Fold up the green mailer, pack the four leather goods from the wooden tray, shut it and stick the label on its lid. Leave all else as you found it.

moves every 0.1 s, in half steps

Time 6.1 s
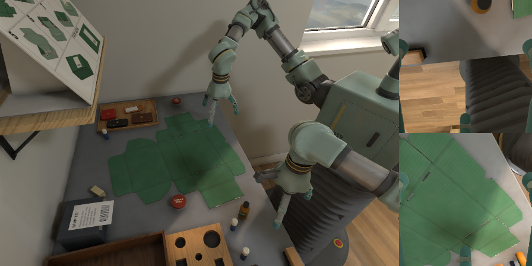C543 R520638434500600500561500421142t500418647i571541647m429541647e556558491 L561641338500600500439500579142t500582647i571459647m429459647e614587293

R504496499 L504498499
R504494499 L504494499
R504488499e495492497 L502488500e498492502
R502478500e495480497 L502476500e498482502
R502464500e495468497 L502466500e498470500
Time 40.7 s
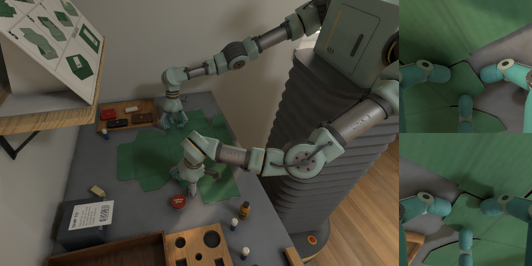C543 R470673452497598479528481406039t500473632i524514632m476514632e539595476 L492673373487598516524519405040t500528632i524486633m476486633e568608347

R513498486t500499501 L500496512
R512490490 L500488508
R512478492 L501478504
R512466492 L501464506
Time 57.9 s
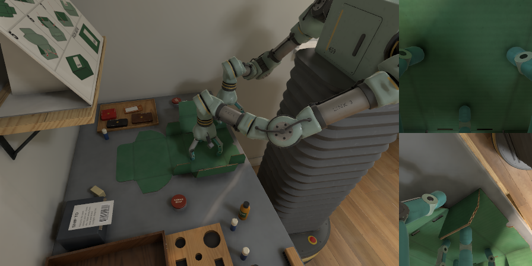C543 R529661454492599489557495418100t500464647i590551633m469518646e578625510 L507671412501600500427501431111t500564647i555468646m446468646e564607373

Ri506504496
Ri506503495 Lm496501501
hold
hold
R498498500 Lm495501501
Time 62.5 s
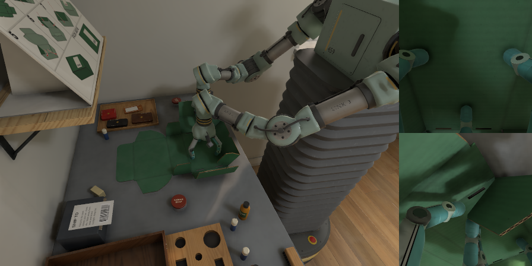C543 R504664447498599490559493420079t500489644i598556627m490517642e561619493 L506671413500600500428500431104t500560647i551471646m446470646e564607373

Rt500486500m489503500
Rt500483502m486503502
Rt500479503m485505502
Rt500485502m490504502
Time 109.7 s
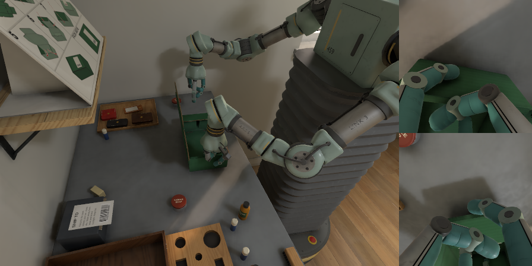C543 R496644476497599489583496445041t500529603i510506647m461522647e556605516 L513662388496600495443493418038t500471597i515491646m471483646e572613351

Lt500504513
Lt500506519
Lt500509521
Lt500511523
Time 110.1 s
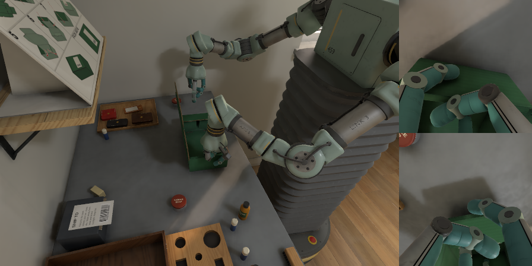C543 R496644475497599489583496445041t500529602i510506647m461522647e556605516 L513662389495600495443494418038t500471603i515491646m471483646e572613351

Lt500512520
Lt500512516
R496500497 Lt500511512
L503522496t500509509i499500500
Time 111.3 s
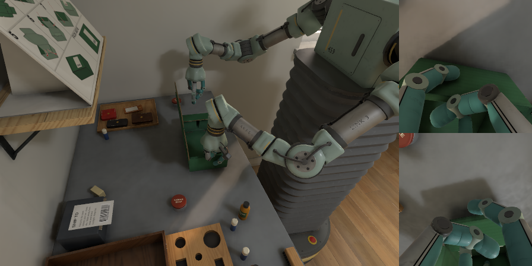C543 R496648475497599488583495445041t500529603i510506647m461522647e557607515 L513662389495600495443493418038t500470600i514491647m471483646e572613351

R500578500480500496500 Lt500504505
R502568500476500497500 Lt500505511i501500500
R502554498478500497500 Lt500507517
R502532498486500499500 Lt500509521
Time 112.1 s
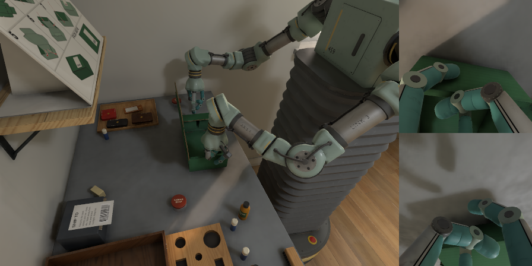C543 R496661475500596473583485447041t500529603i510506647m461522647e562614511 L513661389495600496442494419036t500473609i516492646m471483646e572613350

Lt500504506i498499501
Lt500501498i497498501
R505500495496500499500 Lt500499492i496498501
R506512481484500497500 L503506496
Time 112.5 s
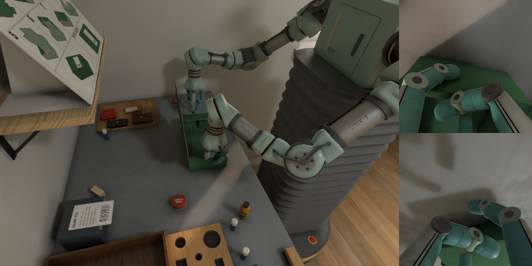C543 R495661475500596474583485447041t500529603i510506647m461522647e562614511 L513661389495600496442493418036t500473604i515491648m471483646e572613350

R509518467473500494500 L502506498t500500497i497499499
R511508459468498495500 Lt500500499i498501498
R511492457470498496500 Li500502497
R511480455474498497500 Li502502497
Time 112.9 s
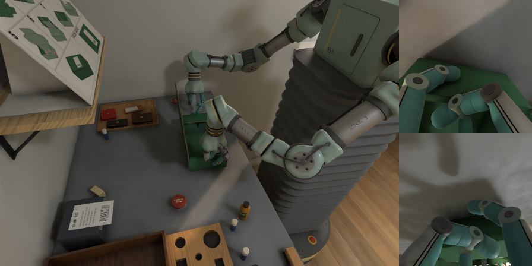C543 R496663470503592460583475450041t500529603i510506647m461522647e563616510 L512662388495600495443493418036t500473599i513491647m471483646e572613350

R512474453480500496500m499501500 Li502500501
R512468453 Li502499502
R512464451m498502500 Lt500500499
R511470459502500500500m497503500
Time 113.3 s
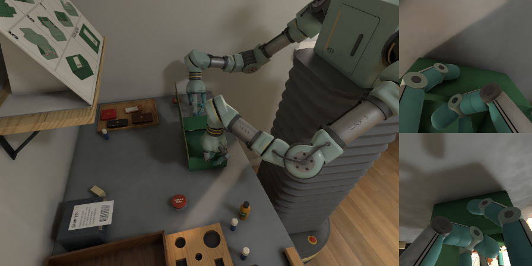C543 R498659462505587451583469453040t500529603i510506647m462522647e563616508 L512662389495600495443493418037t500473599i515491647m471483646e572613350

hold
Rm496503500 Lt500500501
Rm499500500
Rm501499500
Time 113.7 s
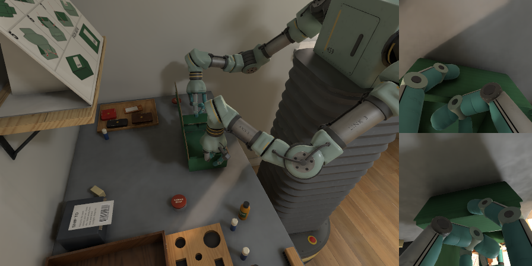C543 R499656458505587452583469453043t500529602i510506647m459525647e563616508 L513662389495600495443494418037t500472598i515491647m471483646e572613351

R504494493m502498500 L504500499
R506492479504500501500i499501500 L508508500498500500500
R510490463512500502500 L510514500
R512492453525500505500m501499500
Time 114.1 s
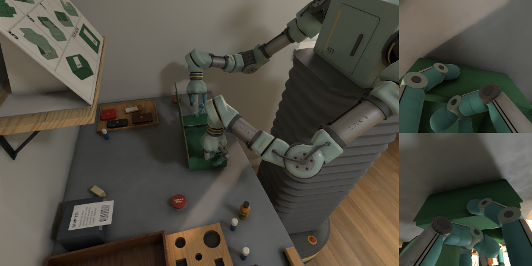C543 R500656455504588454583471452041t500529603i510506646m460523647e562616507 L513663389495600495443493418037t500472596i515491647m471483646e572613351

R512496453535500507500i499501501 L510512502498500498500
R510500463539502508500i499502501
R508506473539502508500 L508508502498500500500
R506510483535502507500i500502500
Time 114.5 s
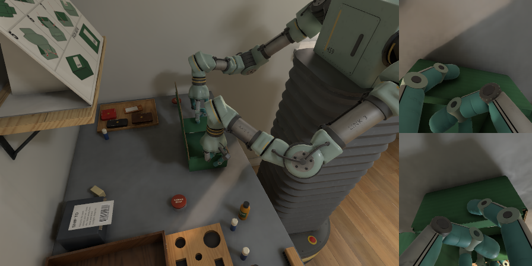C543 R501656449500596474583485446041t500529602i510506647m461522647e559615502 L513663389496600495443493418037t500472594i515491647m471483646e572613351

R507514487535500507500
R510516492539500508500i500502499e487500456
R511518494539498508500i501502499
R509518498529498506500m501500500
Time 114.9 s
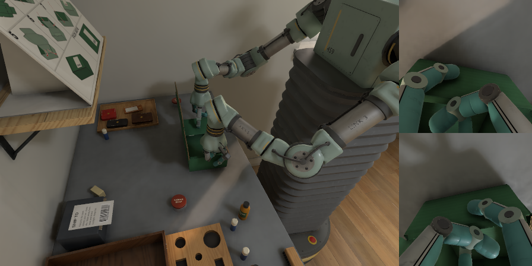C543 R502659448495600496584502445041t500529603i510506646m461522647e557615496 L513663389496600494443493418037t500472595i515491647m471483646e572613351

R506516501
R504510503508500502500i500501501m502501500
R504506501t500499500i499500502
R504502501504500501500t500498501i497499502
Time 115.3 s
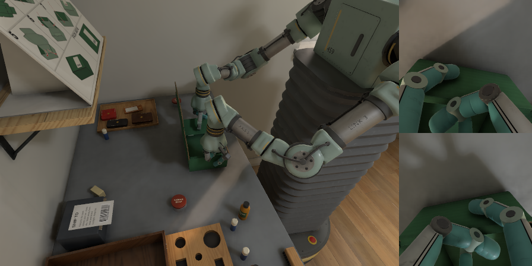C543 R502661448494600503584507446042t500529601i511507647m462523647e557615494 L513663389496600494443493418037t500472594i515491647m471483646e572613351

Rt500498503i498499500m501499500
R504504501t500497507i499499499m500499500
Rt500497509i499499497m499499500
Rt500496510
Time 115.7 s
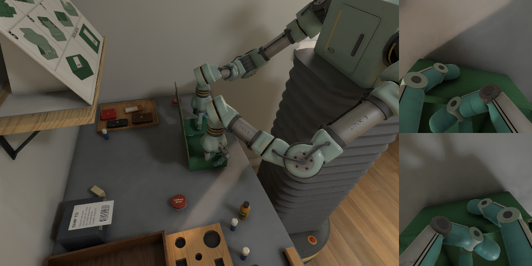C543 R502661448493600504584508446040t500529600i510506647m462523647e556615494 L513663389496600494443493418037t500472595i515491647m471483646e572613351

Rt500496511i500500497
R502504500i500501499
Ri500502501
Rt500497505i500503503
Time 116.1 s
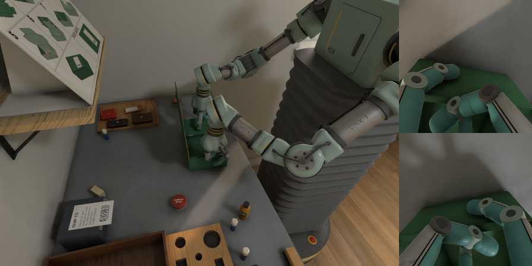C543 R502661448493600504584508446040t500528604i511505645m461523647e556615494 L513663389496600494443493418037t500472594i515491647m471483646e572613351

Rt500497504i498503503
Rt500497502i497503502
Rt500497500m508495500
Rt500498499i496501500m508495503
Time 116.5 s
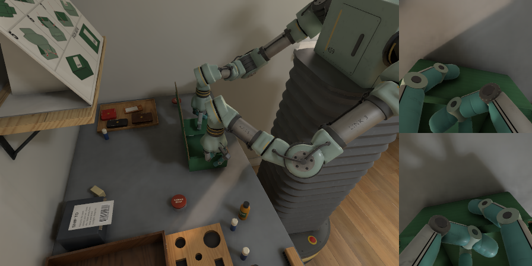C543 R502661448493600504584508446039t500527603i510507648m462522647e556615494 L513663389496600494443493418037t500472595i515491647m471483646e572613351

Rt500500499i497500498m508496503
Rt500502501i497499497m508496503
Rt500504502i501500497m508496502
Rt500504502i503500498m508496502
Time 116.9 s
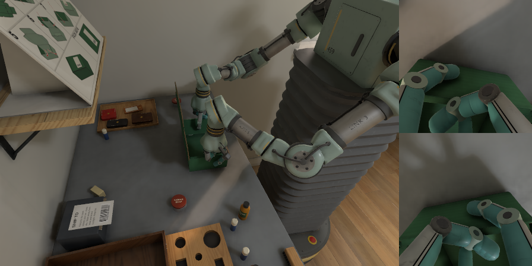C543 R502661448493600504584508446033t500529601i508506646m469518651e556615493 L513663389496600495443493418037t500472594i515491647m471483646e572613351

Rt500502501i504500499m510495501
Rt500499500i502500501m509495500
hold
Rt500497501i499500501
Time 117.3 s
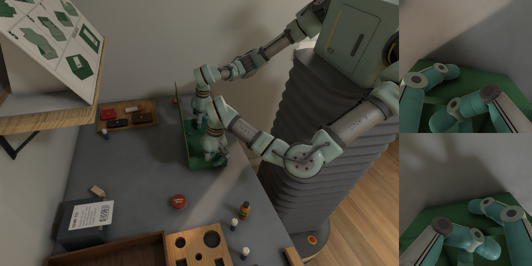C543 R502662448494600504584508446031t500529601i512506646m476514652e557615493 L513663389496600494443493418037t500472594i515491647m471483646e572613351

Rt500497503
Rt500496504
Rt500496506
Rt500497508
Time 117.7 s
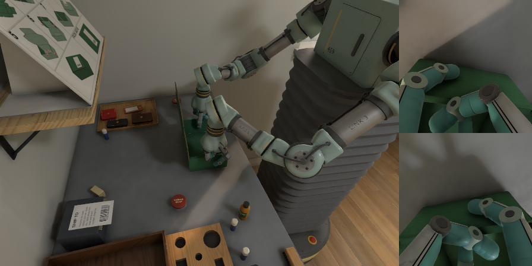C543 R502661448493600504584508446028t500527601i511506646m477513652e557615494 L513663389496600494443493418037t500472594i515491647m471483646e572613351

Rt500498508
R502502502504500501500
R502502502506500501500
R502502502508502500500
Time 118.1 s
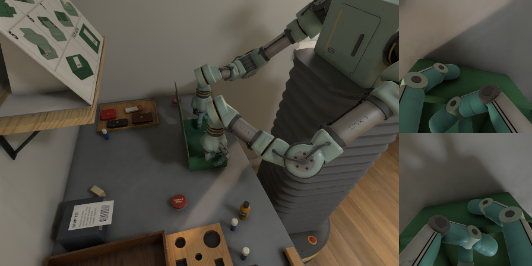C543 R502661448493600506584509446027t500527604i511506646m478513652e556615493 L513663389496600495443493418037t500472594i515491647m471483646e572613351

R502502502508502500500
R502504502508502500500
R502504500508500502500
R502504500508500502500
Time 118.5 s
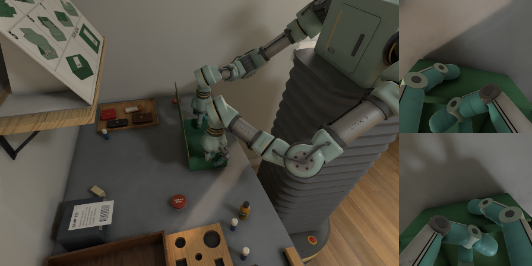C543 R502661448493599510583511446028t500527604i511506646m478513652e556614492 L513663389496600494443493418037t500472595i515491647m471483646e572613351

R502504500508500502500
hold
R502502502506500501500
R504502503506500501500
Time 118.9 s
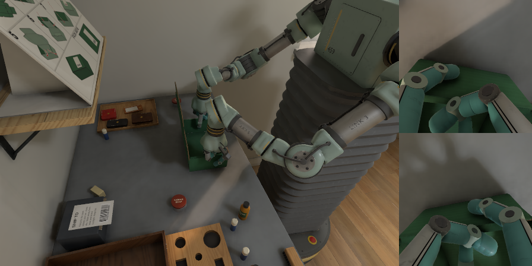C543 R502661448491599513583514447027t500527604i511506646m477514652e555614491 L513663389496600495443493418037t500472594i515491647m471483646e572613351

R504504503508502500500t500502497
Rt500503495
R504506503t500504492
R504504503502500500500
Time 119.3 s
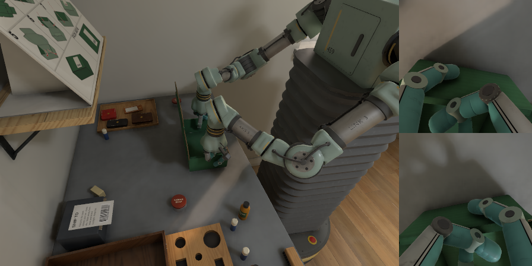C543 R502661449492598516583515446030t500530598i511506646m478514652e555614490 L513663389496600495443493418038t500471594i515491647m471483646e572613351

Rt500501498
Rt500499503
Rt500498505
Rt500495511
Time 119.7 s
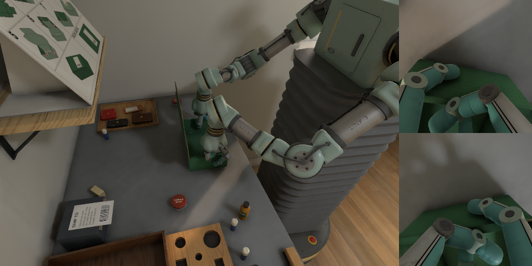C543 R502661448492598516583516447030t500531597i511506646m477514652e555614490 L513663389496600495443493418038t500471594i515491647m471483646e572613351

Rt500492513
Rt500489515
Rt500489515i499500500
Rt500491514i498500501
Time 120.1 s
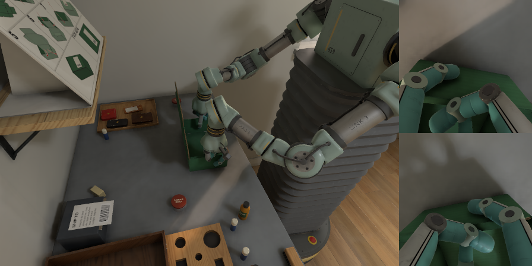C543 R502661448491598516583516447025t500523607i511506646m477514652e555614490 L513663389496600494443493418037t500472594i515491647m471483646e572613351

Rt500498508
hold
Rt500508492i500500499m502498497
Rt500510486m516489493
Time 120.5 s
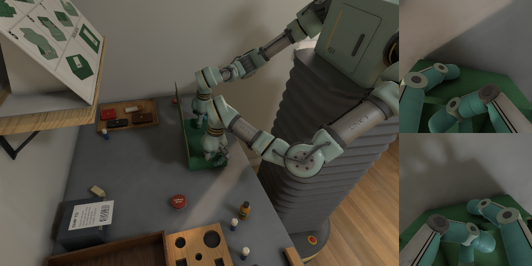C543 R502661449491598516583516447028t500527605i510506647m477515651e555614490 L513663389496600494443493418038t500471594i515491647m471483646e572613351

Rt500511482
Rt500507486
Rt500499501
Rt500494510i498502500
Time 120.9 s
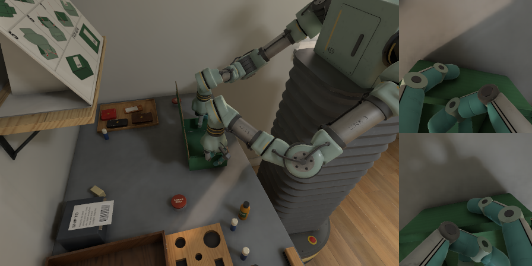C543 R502662448492598516583516447027t500535592i512505647m485510649e555614490 L513663389496600495443493418038t500471593i515491647m471483646e572613351

Rt500493511i497503500
hold
Rt500493506i498502500
Rt500491506i496502499
Rt500491506i495504499
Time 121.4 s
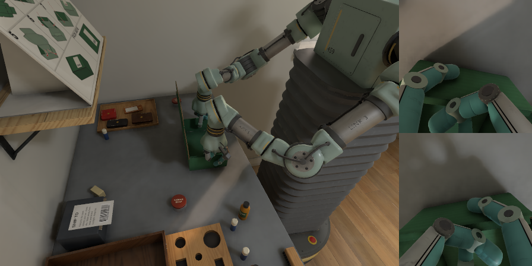C543 R503661448492598516583516447023t500529595i512505647m485509649e555614490 L513663389496600495443493418038t500471594i515491647m471483646e572613351

Rt500491505i493505498
Rt500492508i491506497
Rt500495511i490507497
hold
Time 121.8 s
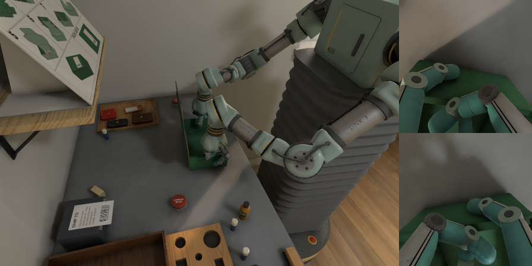C543 R502661448491598516583516447018t500522596i511506647m485510649e555614490 L513663389496600494443493418038t500471593i515491647m471483646e572613351

R501504504
R502508500
R502510500
R502512498
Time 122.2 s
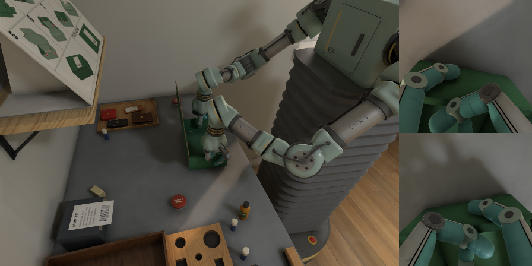C543 R502661449491598516583516447019t500521600i510507647m484511650e555614490 L513663389496600494443493418038t500471594i515491647m471483646e572613351

R502514498
R503518496
R503522496t500510505i500498500
R505526495t500512503i500497500
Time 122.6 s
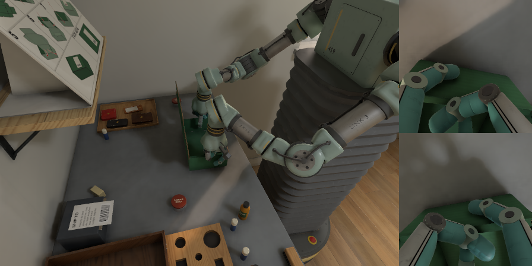C543 R502661449491598516583516447021t500523599i510507647m485512650e555614490 L513663389496600494443493418037t500472595i515491647m471483646e572613352

R508532491t500512502i500496500
R510534492t500509504i500496500
R508526500t500501513i496501499
Rt500491518i492507499
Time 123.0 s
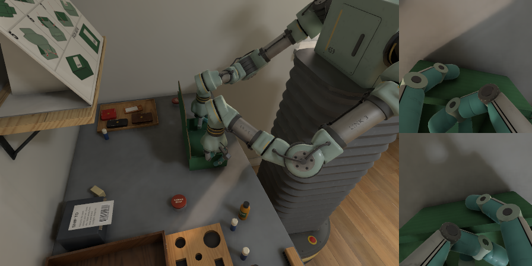C543 R502663447491598515583516447028t500539598i514501647m490509647e555615488 L513663389496600495443493418038t500471593i515491647m471483646e572613351

hold
Ri493508499
Ri491512498
R507524506i490511498
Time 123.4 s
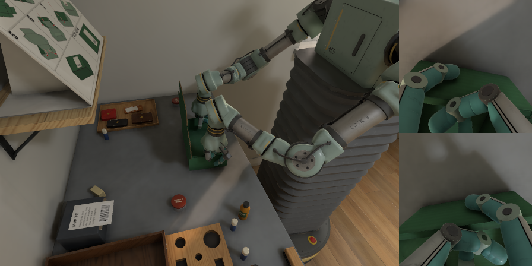C543 R502663447491598515584516448026t500537599i514500647m490507647e555615488 L513663389496600494443493418038t500471594i515491647m471483646e572613352

Ri490511498
R507520506500504498500t500494510i494505498m503497498 L504506499498500500500t500516522i497501491m514509489
R507506508495504497500t500498504i498503500m501499500 L505500497492498498500t500557541i505497486m509505487
R506492511491504496500t500499500i501501500m499500500 L505496495484498497500t500576537i514492489m498499488
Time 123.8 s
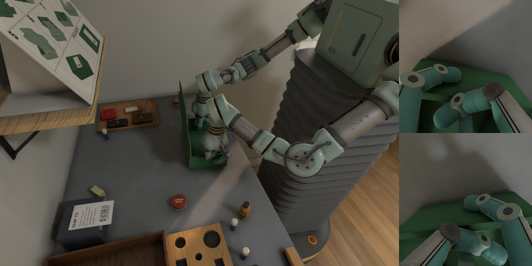C543 R502663447491598515584516448026t500537598i514499645m490507647e555615489 L514662389495600494442492419021t500483606i513492639m480489638e572613352

R504482511489504496500t500498502i503503501m498501500 L504496493t500568530i522487503m484491504
R498474508490500498500t500497503i504503500m497502499 L504496491495500497500t500562526i520488511m483491511
R500460502490492498500t500496503i504503500m497502499 L500466498506508501500t500515513i512493509m488493510
R504450499488484498500t500476520i503506494m495502493 L504450499512516502500t500494507m496497504
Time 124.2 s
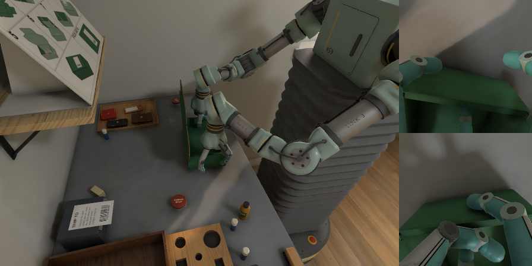C543 R502660448493599509584510447028t500534601i517502646m487509647e555614493 L513660389497599490442490419080t500559643i537479644m463479644e571612351

R507438497486478497500t500457527i506510491m491504490e488482518 L506438499514524503500t500484502
R504430499484474497500t500451525i511512490m486507490e484478519 L504430499516526503500t500490500
R502428502484476497500t500459517i517514500m481510500 L501428496514526501500
R499432504488478498500t500470517i517512508m482510508 L501432496512522500500
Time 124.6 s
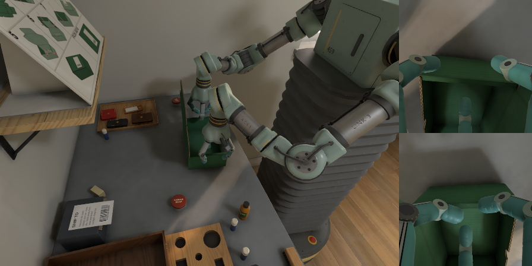C543 R502649448494600499591505459035t500483631i527514637m474515637e553610497 L514650389494600499431495428071t500543646i537478645m463478645e569608346

R499442506490482498500t500477514i511508509 L501442494510518502500
R499454504494486499500 L503454495506512501500e493484484
R503472505496492499500t500492502m499500501 L503472495504508501500
R504484503t500497500
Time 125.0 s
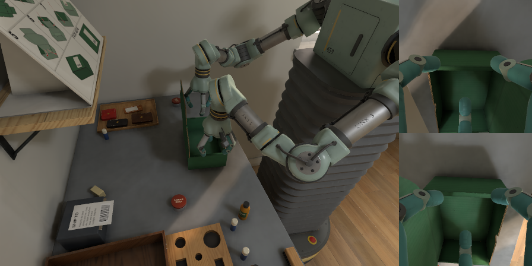C543 R502641449495600494595502467069t500460645i538522646m462522645e550606501 L514641388494600504425498434071t500543646i537478645m463478645e568604342

R504494501 L504494499
Rt500498501
Rt500498501
hold
hold
